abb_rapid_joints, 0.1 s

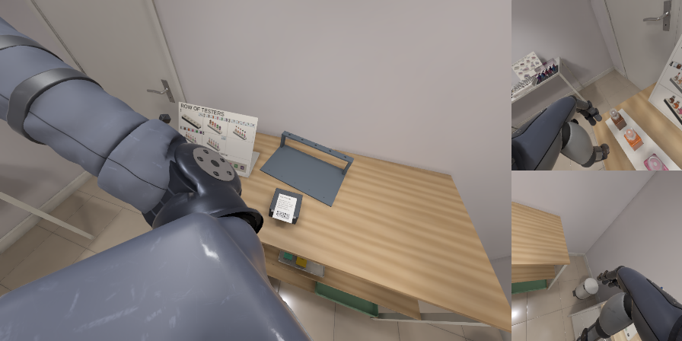R joints -51 82 99 121 95 -99 23, 351 -437 525, 0 0 -100, 100 0 0, 96, tips 15 -12 123, 21 106 124, 4 106 125, -13 107 122, -28 104 102. L joints 45 143 -118 124 -149 44 -21, -51 647 227, 11 14 -98, 66 -75 -3, 40, tips 14 -19 124, 24 -74 125, 7 -74 126, -10 -41 64, -22 -40 58. Torso joints 858. Base. Head 63 51. Camera 85 68 724, 29 56 -77, 89 -46 0
T_ROB_R: MoveAbsJ [-51.4,82.1,99.1,120.8,95.3,-99.3,23.3], vmax, fine, tool0;
T_ROB_R: g_MoveTo 96.0;
T_ROB_R: Set_thumb [14.9,-12.0,123.1];
T_ROB_R: Set_index [21.1,105.7,124.2];
T_ROB_R: Set_middle [3.9,106.3,125.3];
T_ROB_R: Set_ring [-12.6,106.7,121.6];
T_ROB_R: Set_little [-28.2,104.4,102.2];
T_ROB_L: MoveAbsJ [44.8,143.0,-118.1,124.3,-148.6,43.7,-21.4], vmax, fine, tool0;
T_ROB_L: g_MoveTo 40.1;
T_ROB_L: Set_thumb [14.4,-19.4,124.4];
T_ROB_L: Set_index [23.6,-74.4,125.1];
T_ROB_L: Set_middle [6.8,-74.4,125.7];
T_ROB_L: Set_ring [-10.3,-41.0,63.9];
T_ROB_L: Set_little [-21.9,-39.5,57.6];
Set_torso [858.4];
Set_base [0.0,0.0,0.0];
Set_head [62.7,50.7];

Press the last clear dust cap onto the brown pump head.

T_ROB_R: MoveAbsJ [-51.4,82.1,99.1,120.7,95.4,-99.3,23.3], vmax, fine, tool0;
T_ROB_L: MoveAbsJ [41.3,145.8,-116.9,134.3,-152.2,48.1,-15.6], vmax, fine, tool0;
T_ROB_L: g_MoveTo 40.3;
T_ROB_L: Set_thumb [14.6,-18.9,124.4];
T_ROB_L: Set_index [23.6,-74.5,125.1];
T_ROB_L: Set_middle [6.8,-74.3,125.7];
T_ROB_L: Set_ring [-10.3,-41.0,65.6];
T_ROB_L: Set_little [-21.0,-39.5,59.4];
Set_base [0.1,0.2,0.0];
Set_head [62.5,50.7];
